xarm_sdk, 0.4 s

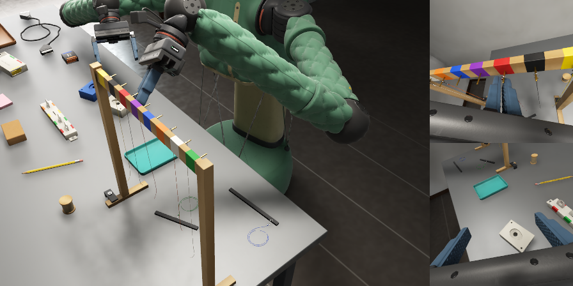R 586 -102 956, 45 68 -58, 85 -53 4, 110. L 880 372 1172, 82 13 -56, -22 -82 -52, 5. Camera 1305 927 1658, -57 -48 -66, -64 77 -1
right.set_servo_cartesian([586.2, -102.5, 955.9, 176.3, -54.8, 60.8])
right.set_gripper_position(850)
left.set_servo_cartesian([880.2, 371.6, 1171.7, -137.0, -39.8, -46.1])
left.set_gripper_position(39)

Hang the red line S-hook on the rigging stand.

right.set_servo_cartesian([586.1, -102.4, 956.0, 176.2, -54.8, 60.9])
left.set_servo_cartesian([881.9, 371.3, 1170.6, -136.9, -39.9, -46.2])
left.set_gripper_position(46)
